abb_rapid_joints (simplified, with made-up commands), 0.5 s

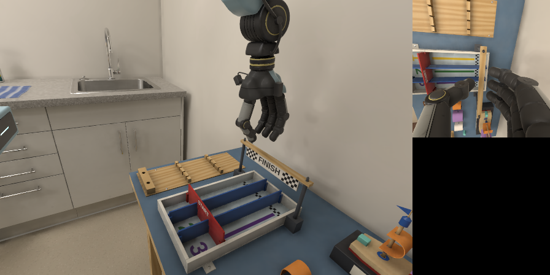R joints 8 34 5 96 -4 41 -6, 793 -61 993, 15 -1 -99, 99 7 15, 26, tips 0 -26 176, 30 23 178, 0 24 178, -30 23 178. Torso joints 497. Camera 413 -474 1217, 41 81 -42, 90 -43 6
MoveAbsJ [8.1,33.7,4.6,96.3,-4.1,41.2,-5.6], v10, fine, tool0;
g_MoveTo 26.2;
Set_thumb [0.0,-25.8,175.8];
Set_index [30.3,23.4,178.1];
Set_middle [0.0,23.7,178.3];
Set_ring [-30.3,23.4,177.8];
Set_torso [497.2];

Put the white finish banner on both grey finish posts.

MoveAbsJ [8.3,30.9,4.8,95.8,-3.7,44.8,-5.9], v80, fine, tool0;
g_MoveTo 26.5;
Set_thumb [0.0,-26.8,175.8];
Set_index [30.3,23.3,177.7];
Set_middle [0.0,23.6,178.4];
Set_ring [-30.3,23.3,177.4];
